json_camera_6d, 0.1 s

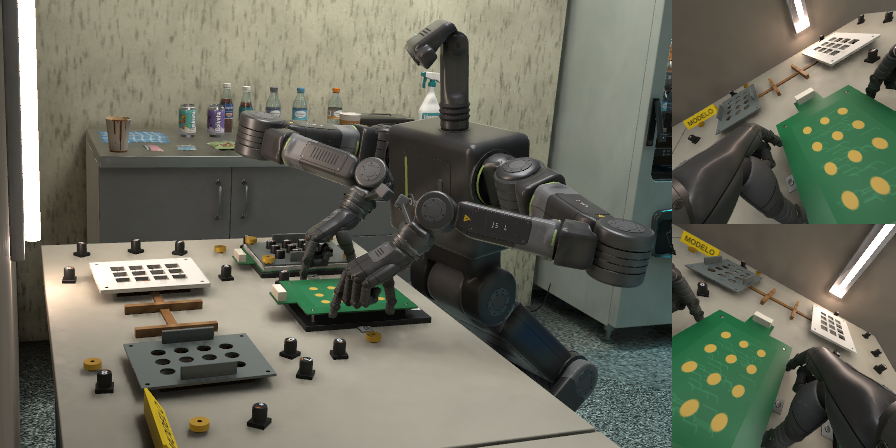R -18 105 1720, -1 100 5, -94 1 -33, 64, tips 13 -9 122, 16 96 126, 6 44 74, -10 40 66, -21 39 60. L 43 151 1547, -14 90 41, 94 -1 35, 65, tips 13 9 123, 15 -97 126, 7 -44 75, -10 -40 66, -22 -39 60. Base. Camera 568, 6 -97 -25
{"right": {"position": [-0.018, 0.105, 1.720], "rotation": [0.327, 0.047, -0.944, -0.945, 0.005, -0.327], "gripper": 0.064, "thumb": [0.013, -0.009, 0.122], "index": [0.016, 0.096, 0.126], "middle": [0.006, 0.044, 0.074], "ring": [-0.010, 0.040, 0.066], "little": [-0.021, 0.039, 0.060]}, "left": {"position": [0.043, 0.151, 1.547], "rotation": [-0.322, -0.435, 0.841, 0.936, -0.013, 0.351], "gripper": 0.065, "thumb": [0.013, 0.009, 0.123], "index": [0.015, -0.097, 0.126], "middle": [0.007, -0.044, 0.075], "ring": [-0.010, -0.040, 0.066], "little": [-0.022, -0.039, 0.060]}, "base": [0.000, 0.000, 0.000]}

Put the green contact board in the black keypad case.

{"right": {"position": [-0.017, 0.108, 1.717], "rotation": [0.335, 0.037, -0.942, -0.942, 0.007, -0.335], "gripper": 0.062, "thumb": [0.019, -0.008, 0.123], "index": [0.020, 0.094, 0.127], "middle": [0.006, 0.043, 0.075], "ring": [-0.010, 0.040, 0.066], "little": [-0.021, 0.039, 0.060]}, "left": {"position": [0.042, 0.152, 1.554], "rotation": [-0.309, -0.442, 0.842, 0.940, -0.008, 0.340], "gripper": 0.063, "thumb": [0.019, 0.008, 0.123], "index": [0.021, -0.096, 0.126], "middle": [0.006, -0.044, 0.075], "ring": [-0.010, -0.040, 0.066], "little": [-0.021, -0.038, 0.060]}, "base": [0.000, 0.000, 0.000]}
